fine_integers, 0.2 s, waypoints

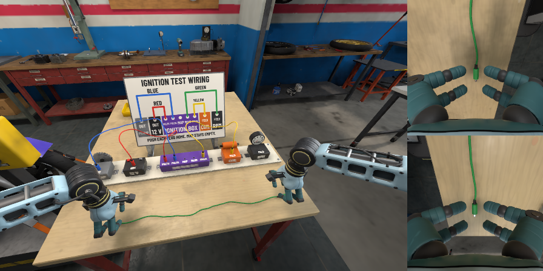R 402 -351 43, 0 0 -100, 100 2 0, 24, tips 19 -20 109, 19 20 109, -19 21 109, -19 -20 109. L 394 244 39, -1 0 -100, -100 -1 1, 25, tips 19 20 109, 19 -21 109, -19 -21 109, -19 20 109. Base. Camera 137 -13 594, 75 -11 -65, -15 -99 0
40192,-35121,4260,-22009,-22400,-33,2386,1858,-2015,10929,1857,1991,10909,-1857,2052,10894,-1857,-2013,10892,39437,24380,3878,22300,-22081,-93,2454,1858,2010,10930,1857,-2064,10884,-1857,-2065,10886,-1857,1996,10895,0,0,0

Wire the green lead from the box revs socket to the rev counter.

40169,-35237,2797,-22002,-22394,-26,2421,1858,-2017,10935,1857,1986,10917,-1857,2072,10950,-1857,-2090,10939,39429,24361,2939,22334,-22051,-70,2505,1857,2040,10945,1857,-2122,10901,-1857,-2091,10934,-1857,2080,10914,-8,-7,0
